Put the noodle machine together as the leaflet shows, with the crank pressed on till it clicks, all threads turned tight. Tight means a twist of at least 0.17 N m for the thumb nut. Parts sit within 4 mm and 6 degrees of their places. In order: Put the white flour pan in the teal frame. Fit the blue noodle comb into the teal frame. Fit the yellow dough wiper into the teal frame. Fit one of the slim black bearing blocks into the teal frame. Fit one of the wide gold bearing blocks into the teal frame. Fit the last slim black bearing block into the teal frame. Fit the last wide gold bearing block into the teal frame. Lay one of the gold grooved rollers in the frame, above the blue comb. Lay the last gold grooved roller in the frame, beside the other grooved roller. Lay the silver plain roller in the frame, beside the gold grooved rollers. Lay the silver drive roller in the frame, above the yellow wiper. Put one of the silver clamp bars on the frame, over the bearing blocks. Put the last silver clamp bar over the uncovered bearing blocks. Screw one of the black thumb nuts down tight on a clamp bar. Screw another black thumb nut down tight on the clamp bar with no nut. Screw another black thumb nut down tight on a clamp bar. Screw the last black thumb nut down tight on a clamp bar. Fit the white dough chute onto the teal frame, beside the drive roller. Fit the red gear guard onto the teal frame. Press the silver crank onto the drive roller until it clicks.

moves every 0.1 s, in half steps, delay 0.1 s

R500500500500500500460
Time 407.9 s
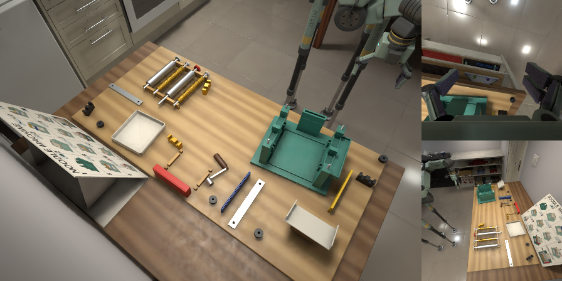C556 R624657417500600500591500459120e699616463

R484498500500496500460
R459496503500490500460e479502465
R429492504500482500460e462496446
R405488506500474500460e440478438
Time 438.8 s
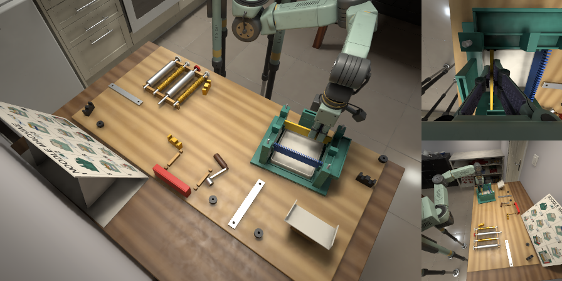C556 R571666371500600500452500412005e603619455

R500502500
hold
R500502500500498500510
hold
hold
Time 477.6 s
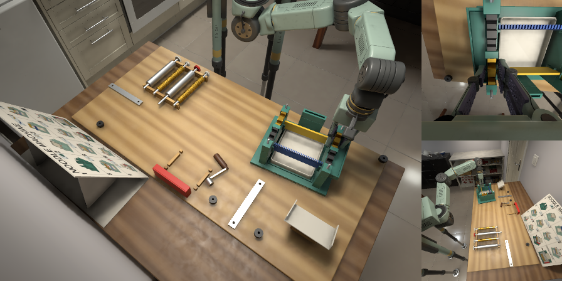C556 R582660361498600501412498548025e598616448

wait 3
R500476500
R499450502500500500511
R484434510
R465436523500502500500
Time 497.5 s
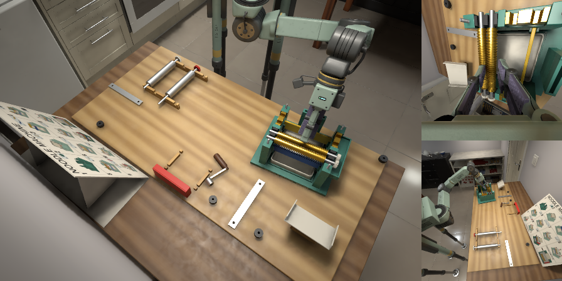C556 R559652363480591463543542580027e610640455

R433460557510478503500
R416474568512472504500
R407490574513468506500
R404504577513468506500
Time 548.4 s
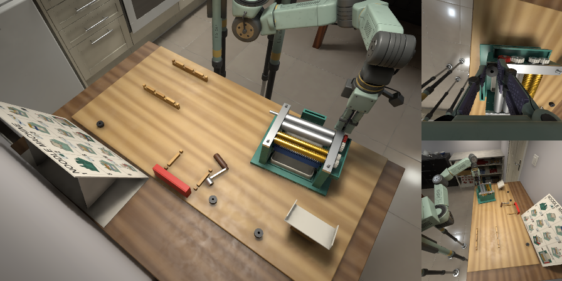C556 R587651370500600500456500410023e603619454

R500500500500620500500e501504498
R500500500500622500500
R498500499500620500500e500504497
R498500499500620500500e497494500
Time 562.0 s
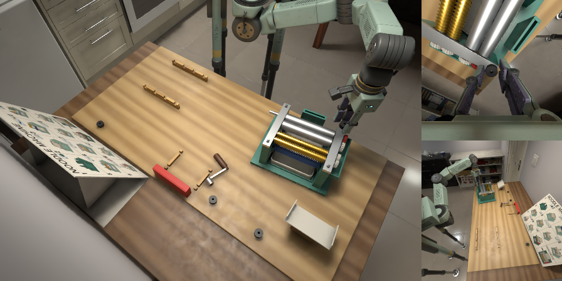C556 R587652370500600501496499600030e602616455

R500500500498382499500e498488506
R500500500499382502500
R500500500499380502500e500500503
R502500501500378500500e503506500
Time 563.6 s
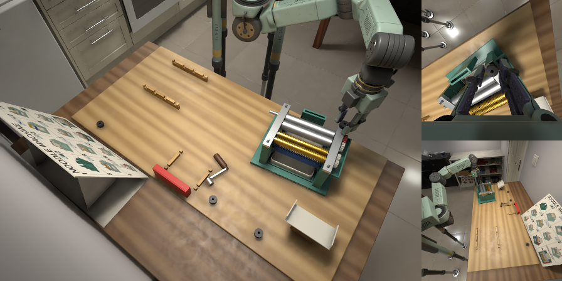C556 R587652370500600500545500410027e601612457

R501500498500612500500
R500500500500620500500
R500500500500620500500
R500500500500622500500
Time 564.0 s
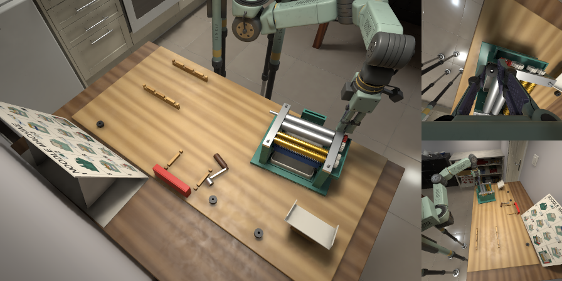C556 R587652370500600500466500406023e603616456

R500500500500620500500
R500500500500620500500
R500500500500620500500e499504494
R500500500500622500500
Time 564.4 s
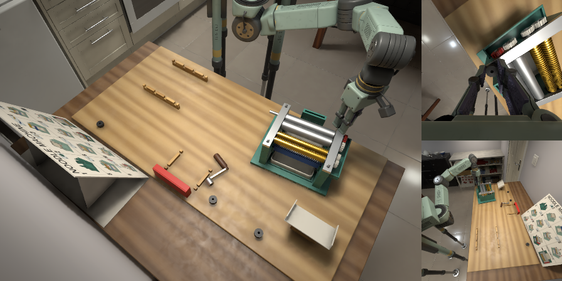C556 R587652370499600500405499468023e604621454

R500500500500622500500e499506494
R498500499500618500500e497492500
R498500499500618500500
R498500499500622500500e500502497
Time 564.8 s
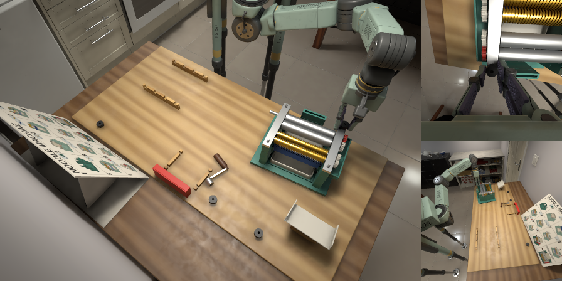C556 R587652370499600500410499544023e604621454

R500500500500620500500e497492503
R500500500500618500500
R500500500500618500500
R500500500500618500500e499494502
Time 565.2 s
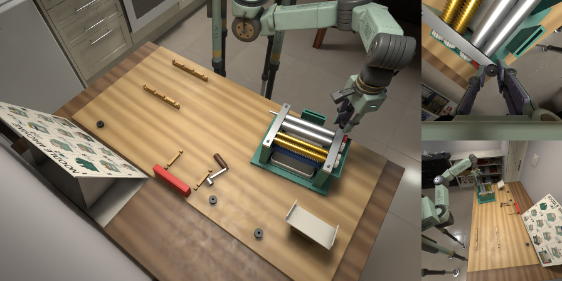C556 R587652370500600501490499600023e603621453

R499500502500620500500
R499500502498620499500e502500501
R500500500500620500500e499492504
R500500500500620500500
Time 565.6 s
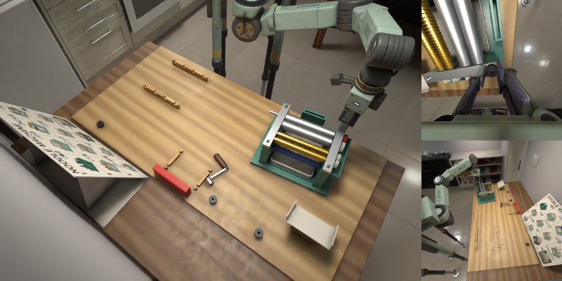C556 R587652370500600500572500570023e604621453

R500500500500618500500
R500500500500614500500
R500500500500574500500
hold
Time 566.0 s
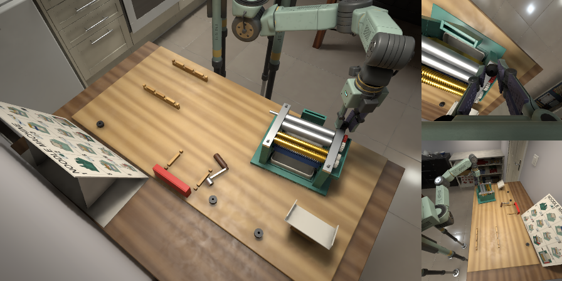C556 R587652370500600500600500496023e604623453

hold
hold
R500500500500452500510
R500500500500402500507
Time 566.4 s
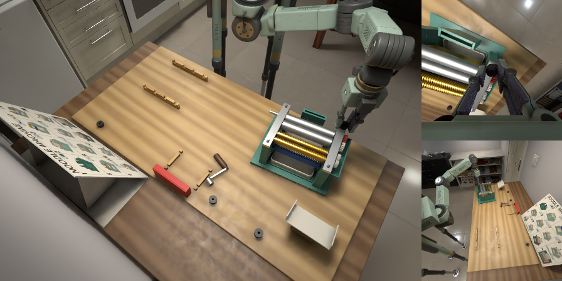C556 R587652370500600500600500495024e604624452

R500500500500384500500
R500500500500380500500e494474511
R500500500500382500500
R500500500500380500500
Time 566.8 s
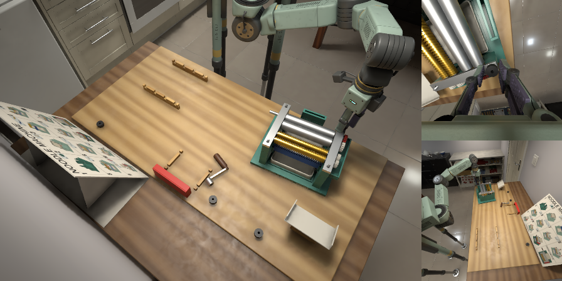C556 R587652370500600500569500573030e603620454

R500500500500378500500
R500500500500394500470
R500500500500476500500
R500500500500562500500
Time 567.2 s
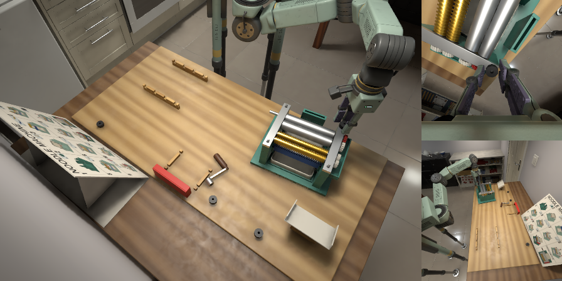C556 R587652370500600501499499600028e602615456

R500500500500604500500
R500500500500614500500
R500500500500616500500
R499500502500612500500
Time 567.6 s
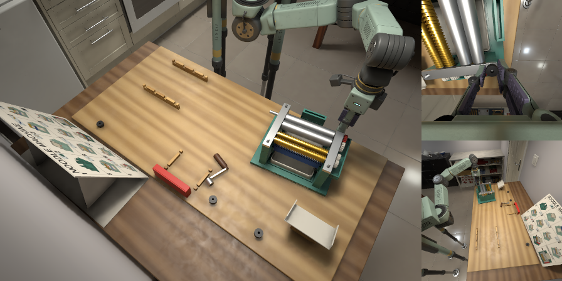C556 R587652370500600500567499574024e603619454

R499500502500614500500
R500502500500606500500
R500502500500578500500
R500502500500550500500
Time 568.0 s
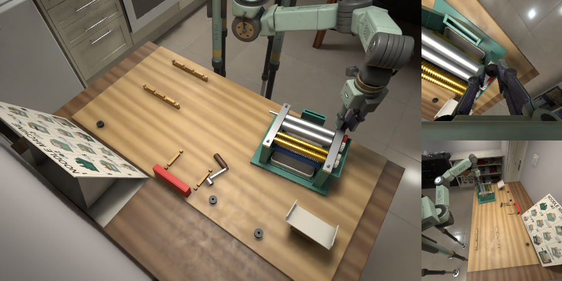C556 R587652370500600500600500506024e604623453

R500500500500524500500
hold
hold
R500500500500502500510
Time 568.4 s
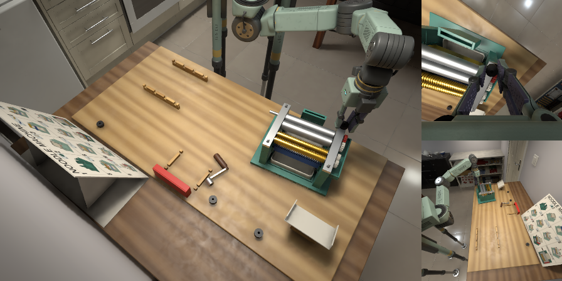C556 R587652370500600500600500491023e604624452

R500500500500502500509
hold
hold
hold
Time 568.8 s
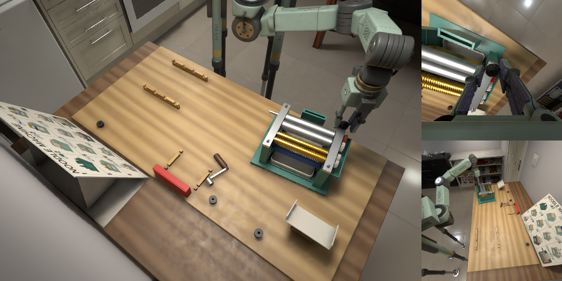C556 R587652370500600500599500490032e604624452

hold
R497476500
R490452497500492500507
R460458483500466500500e471462476
R428480468500436500500
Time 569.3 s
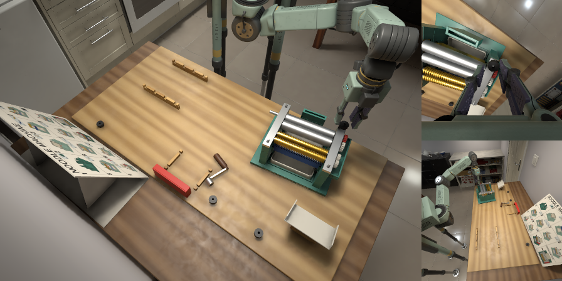C556 R585646369500600500600500496033e603622451

R409496457500420500500
R401500453500414500500
R397502452500410500500
R400504455498412499500
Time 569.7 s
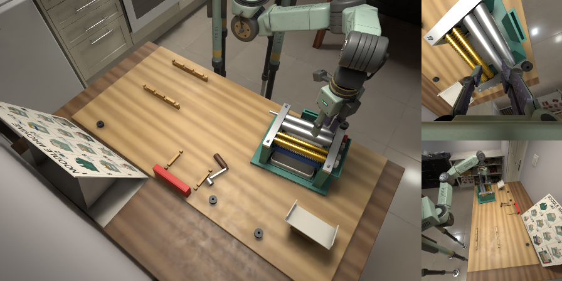C556 R565645360500600501585499553039e593615441

R399504454497410500500
R400502455499410502500
R400502455499410502500
R396506454497410500500
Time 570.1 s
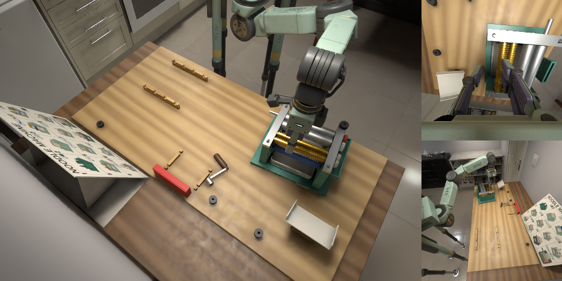C556 R543645350500600501534499594039e580612430

R397522452497410500500
R401542453499410502500
R403560455500412500500
R404570456498416499500
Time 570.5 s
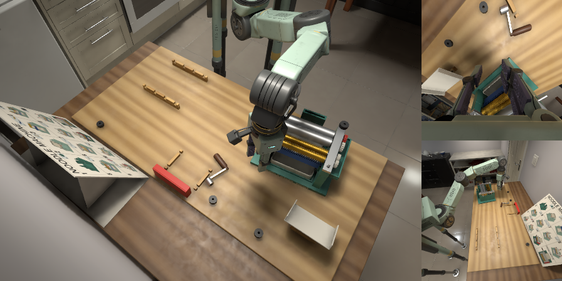C556 R523650341500600501475500597039e562612419

R408572458497418500500
R412570459497422500500
R424562464499432502500
R439550471499444502500
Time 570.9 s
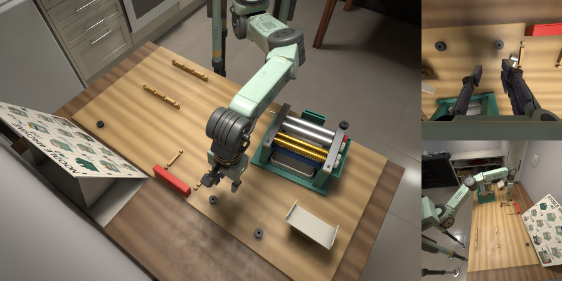C556 R503665332500600501423500564039e545619410

R460538480497462500500
R476530488498478499500
R492518494500490500500
hold
